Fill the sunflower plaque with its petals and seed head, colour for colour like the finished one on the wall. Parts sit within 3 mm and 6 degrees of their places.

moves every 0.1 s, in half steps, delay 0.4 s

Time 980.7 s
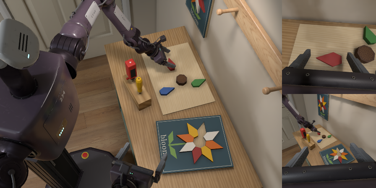C559 R494714330538539584593486465110e409721238 L527822498569571516523500403095e447703490

hold
hold
L498496496
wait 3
L499512499501500501500
L501524499
L501528499
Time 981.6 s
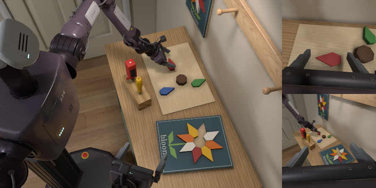C559 R494714330538539584593486465110e409721238 L527821498569571516523500403095e447703490

L500524500501500499460
L497518497500500500460
L497512497500500500460
hold
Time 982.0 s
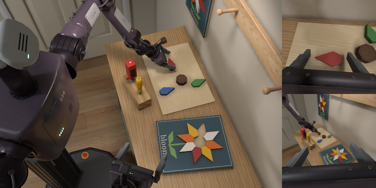C559 R494714330538539584593486465110e409721238 L528825498569571516523500403095e447706489

L497500500
L497498500500500500460
L497498497500500500490
L497498497500500500490
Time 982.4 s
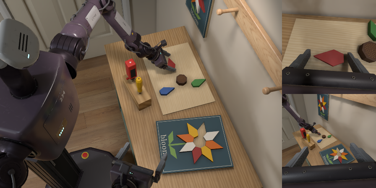C559 R494714330538539584593486465110e409721238 L528829498569571516523500403089e447711489

L499498499500500500490
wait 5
L497482500
L498462496
L505448480500504500500
L511446459500506500500
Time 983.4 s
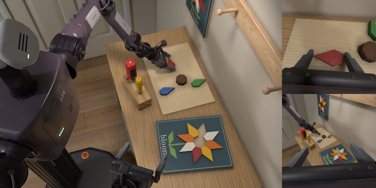C559 R494714330538539584593486465110e409721238 L528829498569571516523500403081e447711489

L520450434500510500500
L526460413500514500500
L529470404501514499500
L531478401499516499500
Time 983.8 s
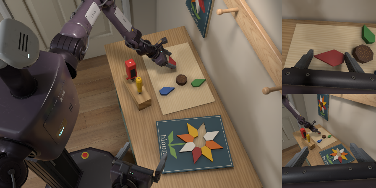C559 R494714330538539584593486465110e409721238 L529821495569571515521500402081e447705489

L530484400499516499500
L530486400500516500500
L531490398500516500500
L531490398500516500500
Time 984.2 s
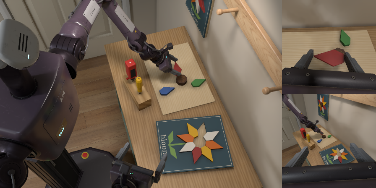C559 R494714330538539584593486465110e409721238 L535814476570571509512501401081e448700489

L530494400500516500500
L530496400499516499500
L531498398499516499500
L530500400500516500500
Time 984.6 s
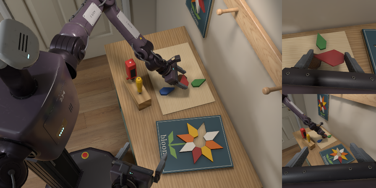C559 R494714330538539584593486465110e409721238 L543811454571571500499500400081e449707489

L530504400500514500500
L530506400500514500500
L529512401500516500500
L527516406500516500500
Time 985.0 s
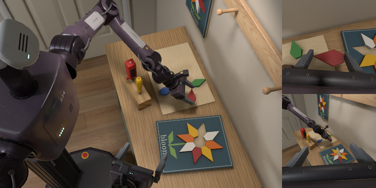C559 R494714330538539584593486465110e409721238 L550811432570570491487500401081e451721485

L524524418499512499500
L517528437499510499500
L508532464
L502528489
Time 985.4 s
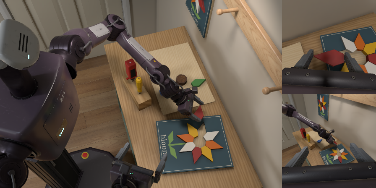C559 R494714330538539584593486465110e409721238 L557814410569571483476501403081e458735476

L496518499
hold
hold
hold
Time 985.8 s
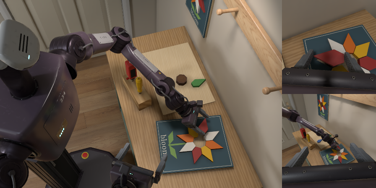C559 R494714330538539584593486465110e409721238 L561821398568570479470500405081e463744466

hold
hold
hold
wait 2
L499498501
